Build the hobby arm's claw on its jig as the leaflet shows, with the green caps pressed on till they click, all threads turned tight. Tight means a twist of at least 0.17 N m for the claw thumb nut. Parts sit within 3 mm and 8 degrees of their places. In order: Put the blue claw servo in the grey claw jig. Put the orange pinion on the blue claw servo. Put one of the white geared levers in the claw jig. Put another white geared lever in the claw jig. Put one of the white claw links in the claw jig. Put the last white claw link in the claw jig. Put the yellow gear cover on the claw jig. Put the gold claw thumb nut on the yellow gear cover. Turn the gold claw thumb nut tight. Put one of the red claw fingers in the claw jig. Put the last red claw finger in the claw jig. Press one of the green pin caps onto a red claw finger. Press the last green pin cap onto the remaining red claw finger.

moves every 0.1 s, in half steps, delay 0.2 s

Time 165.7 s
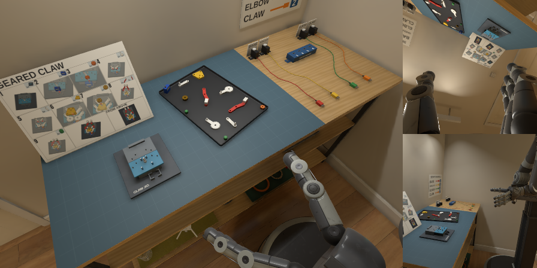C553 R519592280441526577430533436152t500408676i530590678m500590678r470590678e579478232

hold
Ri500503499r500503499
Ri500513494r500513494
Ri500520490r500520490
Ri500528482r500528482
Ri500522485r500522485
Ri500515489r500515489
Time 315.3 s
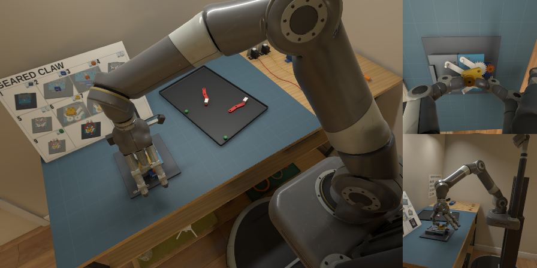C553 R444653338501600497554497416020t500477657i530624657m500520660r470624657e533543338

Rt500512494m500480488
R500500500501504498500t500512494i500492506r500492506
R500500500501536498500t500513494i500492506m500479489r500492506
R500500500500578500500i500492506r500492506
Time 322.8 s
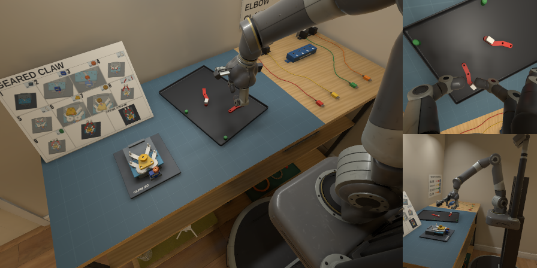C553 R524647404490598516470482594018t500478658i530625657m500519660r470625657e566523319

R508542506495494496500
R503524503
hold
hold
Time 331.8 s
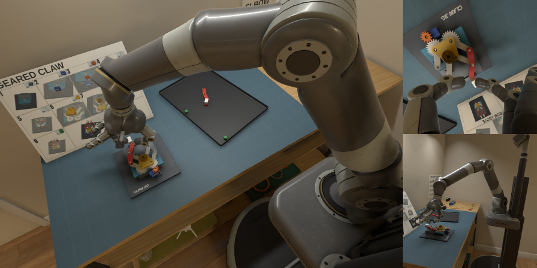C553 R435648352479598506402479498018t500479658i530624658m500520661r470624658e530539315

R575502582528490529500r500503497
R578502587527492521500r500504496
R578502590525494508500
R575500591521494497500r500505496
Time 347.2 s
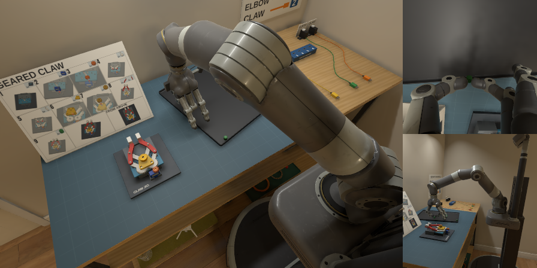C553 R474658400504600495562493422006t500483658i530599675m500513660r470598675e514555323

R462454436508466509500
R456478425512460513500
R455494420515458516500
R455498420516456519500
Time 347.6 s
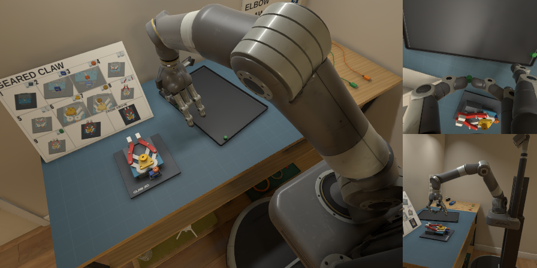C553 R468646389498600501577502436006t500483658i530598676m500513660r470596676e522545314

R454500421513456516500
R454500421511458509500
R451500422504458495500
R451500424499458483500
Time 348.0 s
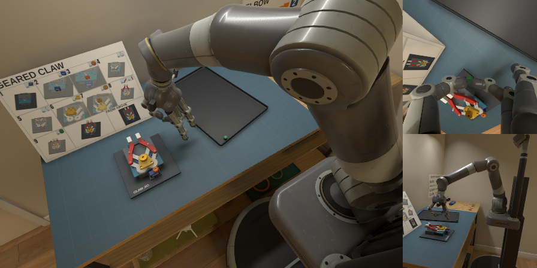C553 R457646371485598509593517466006t500483658i530597676m500513660r470596676e531537303

R457506437492464472500
R465510449489472470500
R478516471491484477500
R489516485495492485500
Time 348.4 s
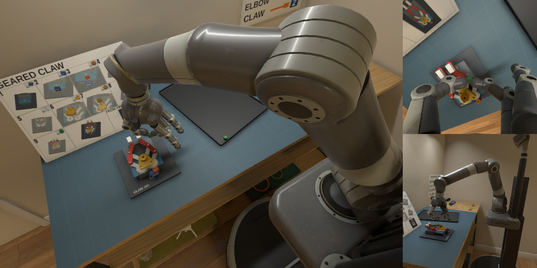C553 R448646355497600504600503495006t500483658i530597676m500513660r470596676e527540300

R497510495
R500506500
R502502501
hold
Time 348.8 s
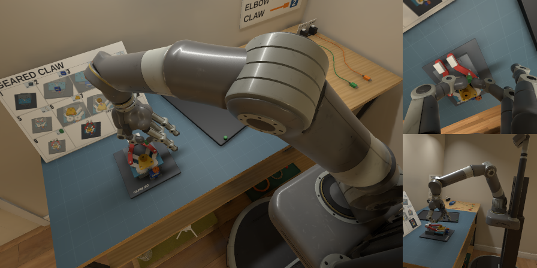C553 R445649352507600501600493501006t500483658i530597676m500513660r470596676e519547301

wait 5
R500502500t500510494m500483490
R499504502t500512493m500481489
R500508503498498499500i500499500r500499500
R502510501
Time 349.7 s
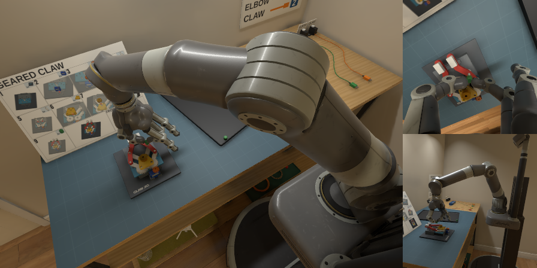C553 R445649352507600500600493501006t500483658i530597676m500513660r470596676e519547301

R502510501500500500500i500499500
R500510500i500498500
R500510500
R500510500
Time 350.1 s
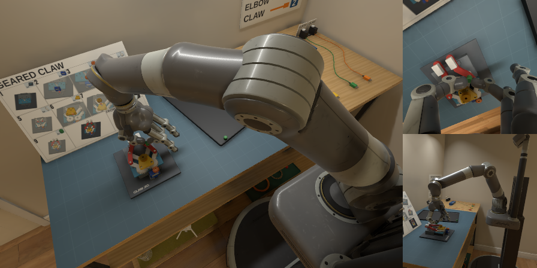C553 R445651352507600500600493502006t500483658i530596676m500512660r470594676e518548301

R500510500
R500514500
R501516498
hold
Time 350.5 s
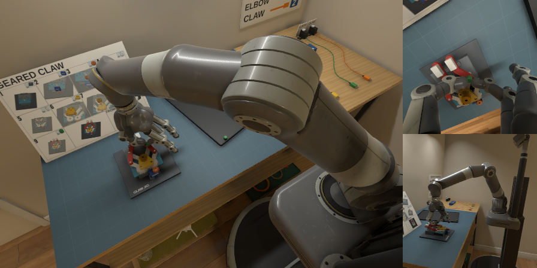C553 R445653352507600500600493502006t500483658i530594676m500513660r470595676e517549301

hold
R501508498
R501502498t500509495m500485492
R501500498t500503498m500494497
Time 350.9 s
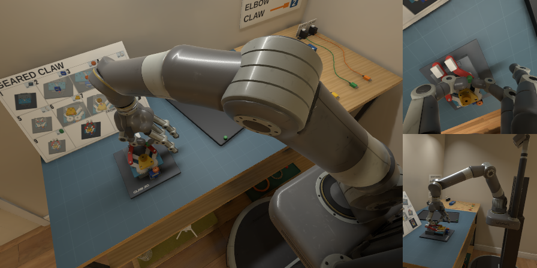C553 R445653352507600500600493502006t500484657i530594676m500513660r470595676e517549301

Rt500499500m500501500
Rt500498500m500502500
R500500500t500496500m500504500
hold
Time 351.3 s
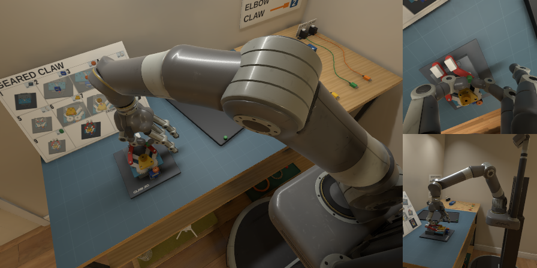C553 R445653352507600500600493502006t500483658i530594676m500513661r470595676e517549301

Rt500498500i500507497m500503500r500507497
R502498501i500515492r500517491
R502492501i500522488r500520489
R502484501t500498500i500519488m500503499r500516490
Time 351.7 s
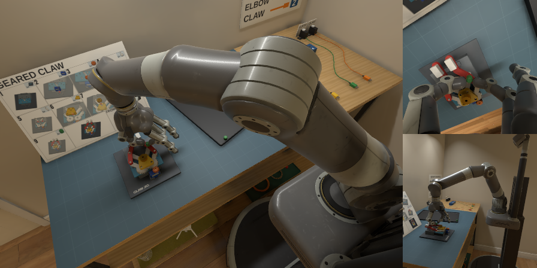C553 R445653352507600500600493502013t500480658i530595676m500516661r470596676e517549301

R504470501502500504500i500516489r500512491
R513460500505500512500i500509492m500502500
R529466503509498526500i500506495
R543480505511498536500i500502498r500505496e596428477
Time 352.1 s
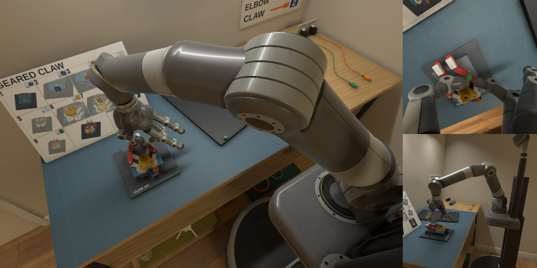C553 R446649353506600501600494502016t500479657i530618663m500519660r470616665e519547301

R553490509513500540500i500505496r500505496
R558498510516500540500r500505496
R562500511517498538500i500503497r500505496
R569500512518498534500r500504496
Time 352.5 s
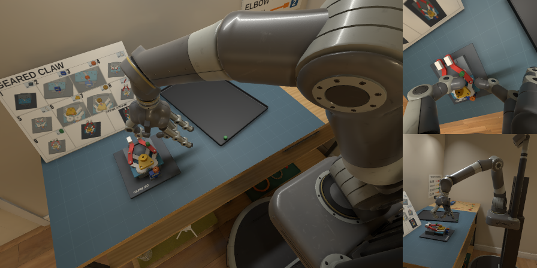C553 R453644354481598509598519503018t500479657i530622659m500520660r470619662e539532297

R578502514517500530500
R575502514513500519500r500503497
R565500513510500506500r500505496
R556502511
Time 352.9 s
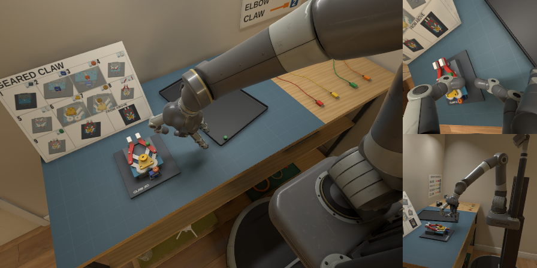C553 R468644357455587520589544509018t500478657i530625657m500520660r470621660e565522303

R555502513504502495500r500504497
R554500514505502494500r500501499
R555500513504502493500
R564500518495502478500
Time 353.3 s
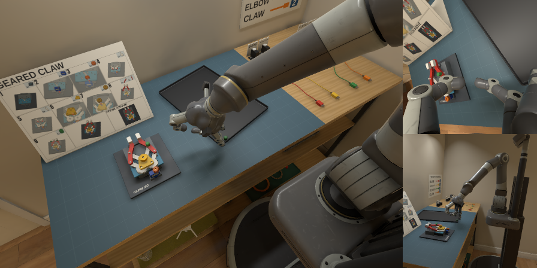C553 R482644360453585524588546511018t500478657i530625657m500520660r470625656e580520308

R571498521487500457500
R570498520479500448500
R567500517475500447500
R559514514475500452500e382510462
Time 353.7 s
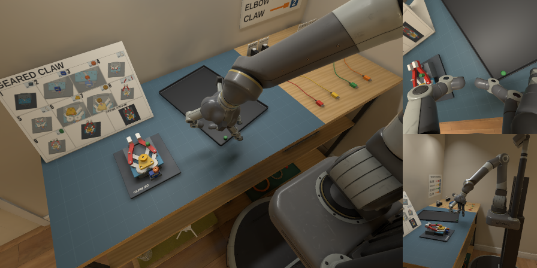C553 R497644364468592522595530509018t500478657i530625656m500520660r470623658e588520312

R548532512477500459500e367520468
R532548509483500470500
R515556505490500484500
R507544501
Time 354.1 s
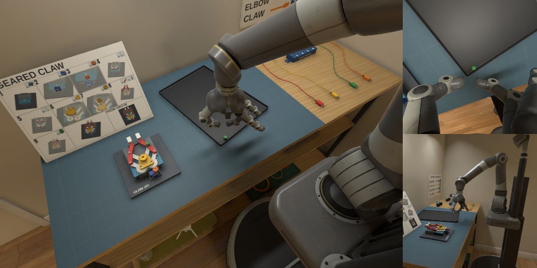C553 R511648367503600505600497507018t500478657i530625656m500520660r470623659e566522306

R502526501
R500510500500500500500
hold
R500500500
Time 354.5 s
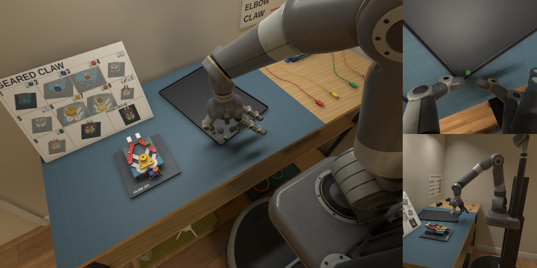C553 R514657367510599501599490507018t500478657i530625656m500520660r470623659e552526305

hold
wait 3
R500506500
R500514500500502500500
R499526502
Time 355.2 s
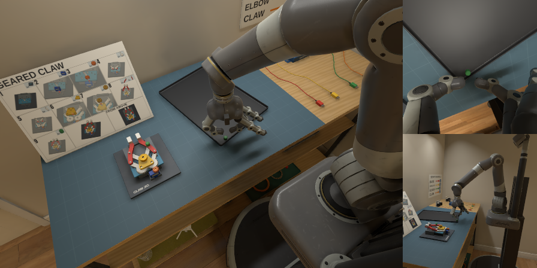C553 R514658367510599501599490507018t500478657i530625656m500520660r470623659e551526305

R500534503500502500500t500504501m500496500
R502528501m500495500
R501518498t500505500m500495500
R500508500t500504500m500495500
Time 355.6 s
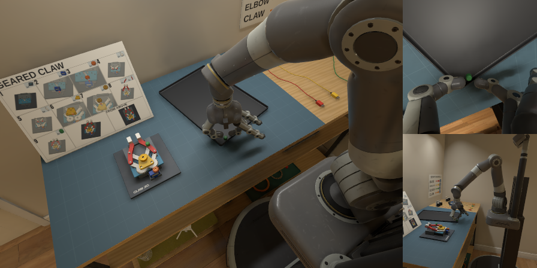C553 R513664368511599500599489506015t500480658i530625656m500518660r470623659e546529306

Rt500504500m500495500
Rm500495500
Rt500499499m500499499
Rt500502498i500497502m500495497r500500499
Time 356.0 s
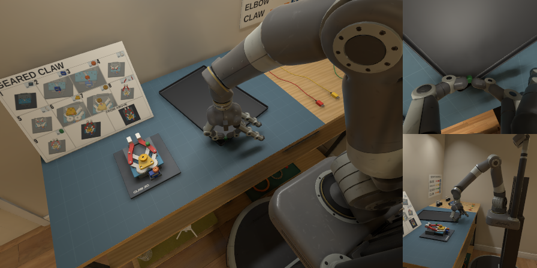C553 R513666368510599500599490506006t500484658i530625656m500513661r470623659e544529306

Rt500505496i500493506m500491494r500496503
Rt500507496i500493506m500489494r500493506
Ri500492506r500493506
Ri500492506m500488494r500494504
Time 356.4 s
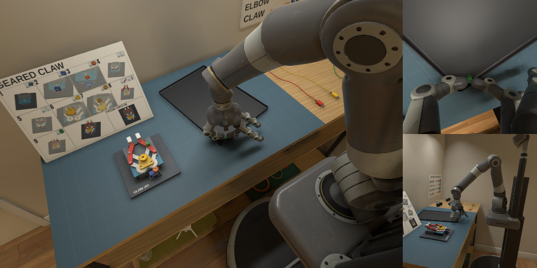C553 R513666368510599500599490506006t500483658i530621660m500513660r470618663e544529306

Ri500492506r500495504
Rt500508496i500492505r500496503
Ri500492505m500488493r500494504
R500498500i500492505r500497502
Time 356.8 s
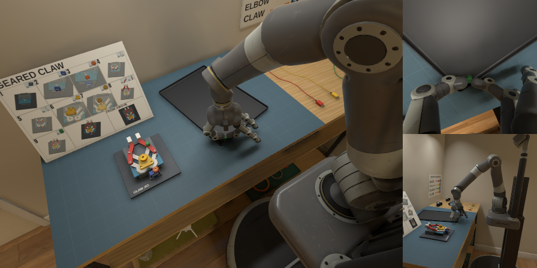C553 R513666368510599500599490506006t500483658i530612667m500512660r470610668e544529306

R500490500i500492505r500499500
R500478500i500492505r500499500
R497454497503500503500i500493504r500498501
R488432495505500507500r500495503
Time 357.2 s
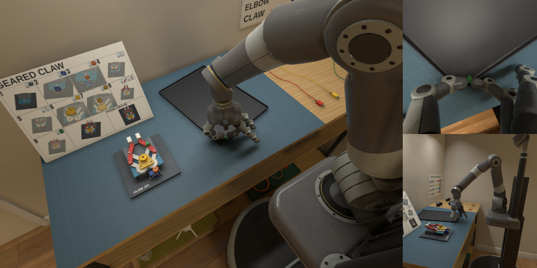C553 R513664367510599500599490506006t500483658i530602673m500512660r470607671e545529306

R475428489510500516500r500494503
R459434486515500526500
R451444484517500533500
R445460482520500538500i500499500r500497501
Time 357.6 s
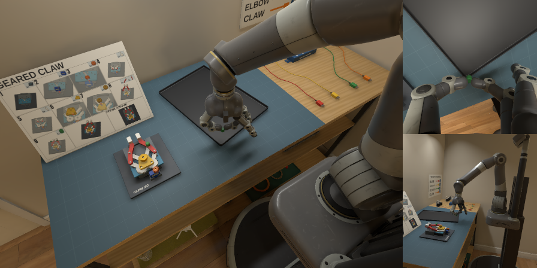C553 R509650366501600506600499505006t500483658i530597676m500512660r470601674e561523304

R439470479520500544500r500496502e602496532
R426480473518498547500e555500510
R414492471515498544500i500498500r500497501e508500494
R413500473508498533500
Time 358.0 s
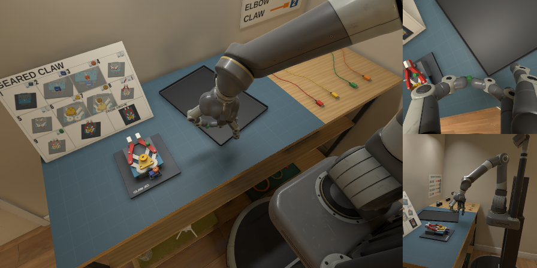C553 R495641362470593520596529507006t500483658i530596676m500512660r470597675e586520311

R420502477500498518500
R423500479495498509500
R413500478493498505500
R406500475491500498500
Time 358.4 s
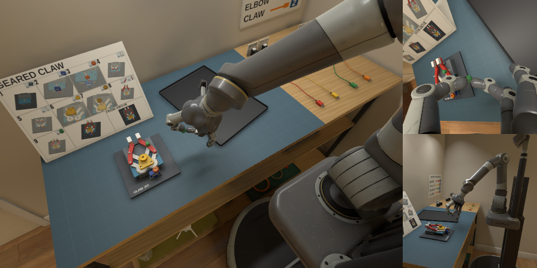C553 R476640356452585523588547510006t500483659i530594676m500512660r470595676e581520308

R405500476489500482500e394524473
R406500478485500471500
R416500481485500466500
R429500481486500464500e389550497
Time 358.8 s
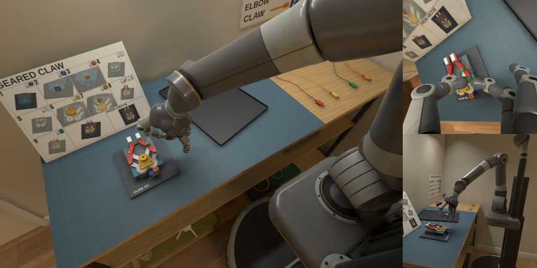C553 R456640351459590517591540506006t500483659i530594676m500512660r470595676e561523301

R436500485487500463500e393558508
R441506489489500464500
R444516486490500465500
R451522487492502467500
